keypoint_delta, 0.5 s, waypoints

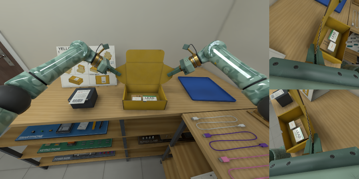R 207 249 480, -71 66 24, 31 -1 95, 2. L -95 248 483, 72 66 22, 29 1 -96, 2. Base. Head 0 37. Camera 411, 0 60 80, 100 0 0

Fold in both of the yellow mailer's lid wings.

R483501461518498552524498539 L516500462482500552475500540 B500500500
